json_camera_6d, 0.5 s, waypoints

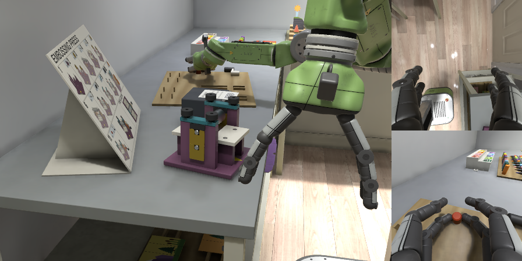R 10 -252 1714, -24 4 97, 96 -10 24, 32, tips 18 -24 146, 18 24 146, -18 17 147, -18 -17 147. L 138 64 549, -13 98 16, -96 -17 24, 126, tips 18 74 147, 18 -74 147, -18 -74 147, -18 74 147. Base. Camera 1229, 0 -93 -36
{"right": {"position": [0.010, -0.252, 1.714], "rotation": [-0.103, -0.995, 0.015, 0.965, -0.097, 0.244], "gripper": 0.032, "thumb": [0.018, -0.024, 0.146], "index": [0.018, 0.024, 0.146], "middle": [-0.018, 0.017, 0.147], "ring": [-0.018, -0.017, 0.147]}, "left": {"position": [0.138, 0.064, 0.549], "rotation": [-0.260, 0.120, -0.958, -0.956, -0.170, 0.239], "gripper": 0.126, "thumb": [0.018, 0.074, 0.147], "index": [0.018, -0.074, 0.147], "middle": [-0.018, -0.074, 0.147], "ring": [-0.018, 0.074, 0.147]}, "base": [0.000, 0.000, 0.000]}

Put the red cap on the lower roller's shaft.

{"right": {"position": [0.010, -0.252, 1.714], "rotation": [-0.103, -0.995, 0.015, 0.965, -0.097, 0.244], "gripper": 0.032, "thumb": [0.018, -0.025, 0.146], "index": [0.018, 0.024, 0.146], "middle": [-0.018, 0.006, 0.144], "ring": [-0.018, -0.006, 0.145]}, "left": {"position": [0.138, 0.064, 0.549], "rotation": [-0.260, 0.121, -0.958, -0.956, -0.170, 0.239], "gripper": 0.126, "thumb": [0.018, 0.074, 0.147], "index": [0.018, -0.074, 0.147], "middle": [-0.018, -0.074, 0.147], "ring": [-0.018, 0.074, 0.147]}, "base": [0.000, 0.000, 0.000]}
